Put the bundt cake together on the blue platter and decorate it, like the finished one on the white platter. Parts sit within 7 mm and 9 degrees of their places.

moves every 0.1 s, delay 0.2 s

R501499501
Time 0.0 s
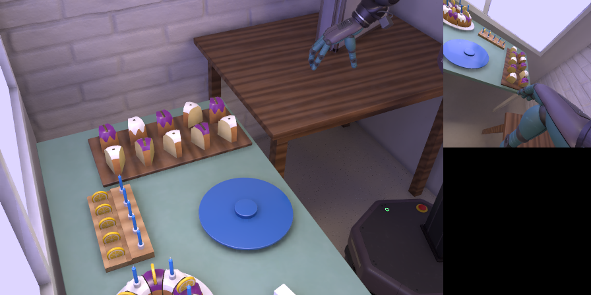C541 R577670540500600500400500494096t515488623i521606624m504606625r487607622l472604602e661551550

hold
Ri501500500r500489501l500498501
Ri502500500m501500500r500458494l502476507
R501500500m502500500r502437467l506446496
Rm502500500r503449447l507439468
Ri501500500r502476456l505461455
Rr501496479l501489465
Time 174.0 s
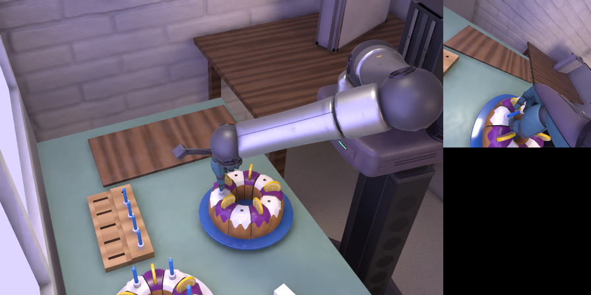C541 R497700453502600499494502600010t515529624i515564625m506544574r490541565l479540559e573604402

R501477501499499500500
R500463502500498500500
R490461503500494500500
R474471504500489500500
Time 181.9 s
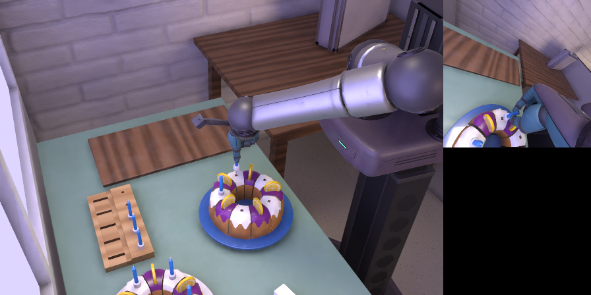C541 R507695470500600499502501600000t515536625i516555626m506544572r490541564l478540557e575597405

R501514501
R501510501
R500505502500500500500
hold
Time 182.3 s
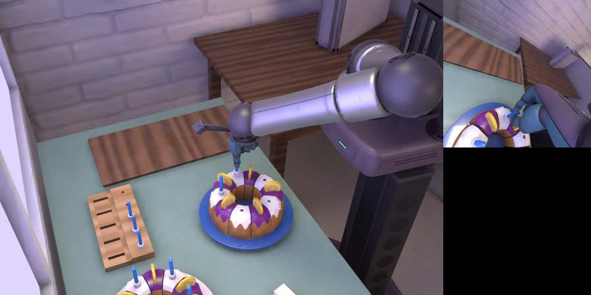C541 R507700470500600498502502600000t515536625i516555626m506544572r490541564l478540557e572599404

hold
R501500501
hold
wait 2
R500501501
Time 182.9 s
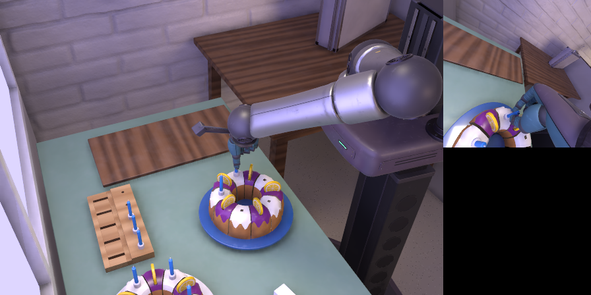C541 R507700470500600498502502600000t515536625i516555626m506544572r490541564l478540557e572599404

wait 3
Rt500502499i500498499m500500499
R501500501t500501500i500499500
Rt500499500i500501500m500500501
R501499501t500497500i500503500m500500501
Rt500495500i499505500
Rt500493500i499509500m500500501r500500501l500500501
Rt500496500i499507500r500500502
Rm500500501
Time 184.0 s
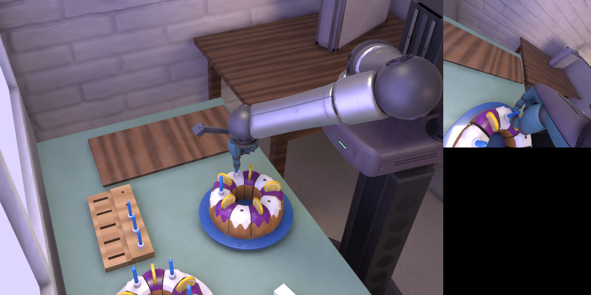C541 R507701470500600498502502600003t515533625i516558626m506544573r490541564l478540557e572600404

Ri500501500l501500501
hold
R501499501
R501492502l500499501
R500482501
R498468501500497500500
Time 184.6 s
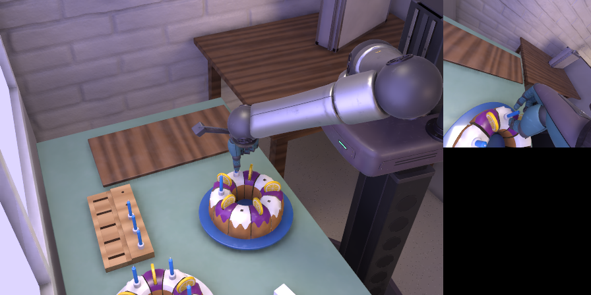C541 R507700470500600498502502600010t515529625i515564626m506544574r490541566l479540559e572599404

R492460498500493500500
R476469493500488500500e506488506
R458485487501485500500
R444503482501485500500
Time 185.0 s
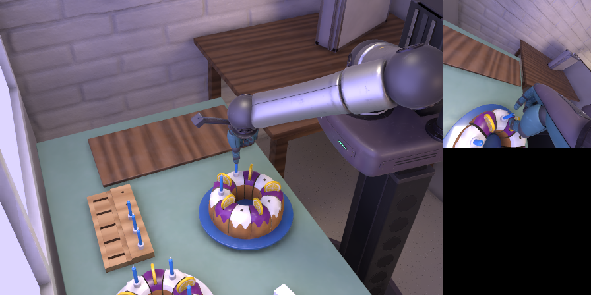C541 R506692469500600498499502600010t515529625i515564626m506544574r490541566l479539560e576594406

R439513480501486500500
R438519480500487500500
R438522480500486501500
R439523480500486501500
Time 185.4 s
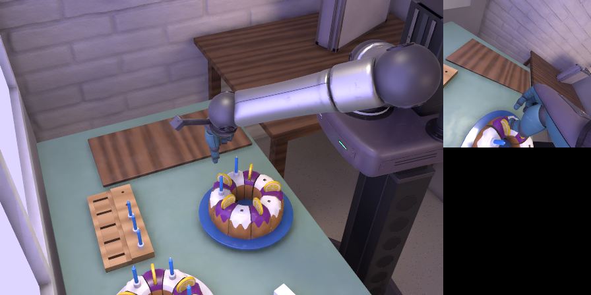C541 R490690464501600499482501598010t515529625i515564626m506544574r490541566l479539560e569596406

R439524480500486501500
R439523480499486501500
R439523480499485501500
R440522481499485501500
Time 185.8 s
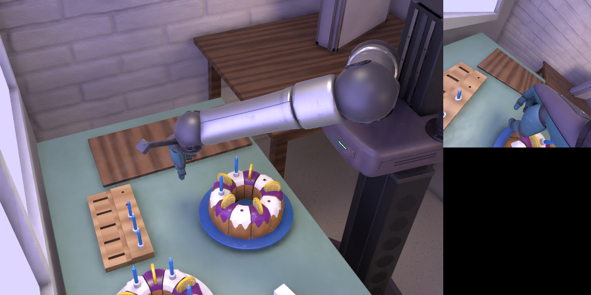C541 R469698456501600500467500594010t515529625i515564626m506544574r490541566l479539560e555604406

R443521482500486501500
R454517485500489501500
R467513489500492501500
R482506495
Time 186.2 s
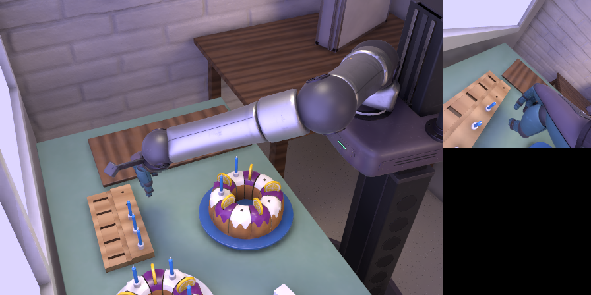C541 R448705449501600500451500587010t515529625i515564626m506544574r490541566l479539560e541613410

hold
hold
hold
R501500501
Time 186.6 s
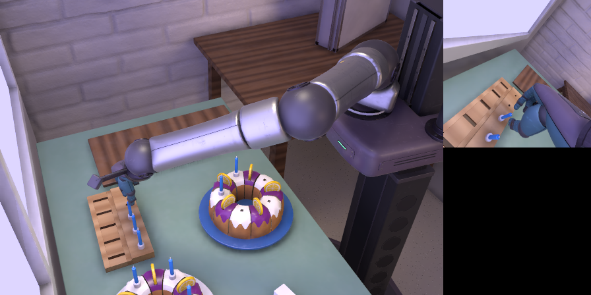C541 R439709446500600500445500584010t515529625i515564626m506544574r490541566l479539560e535617412

hold
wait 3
R501507501
R501514501e498513498
R501521501e497518498
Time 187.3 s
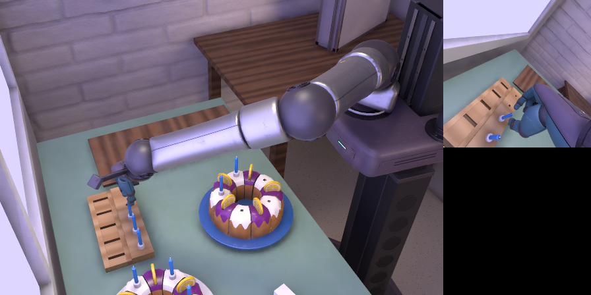C541 R439709446500600500445500584010t515529625i515564626m506544574r490541566l479539560e535617412

R500521501
R500514500
R501507501
R501501501
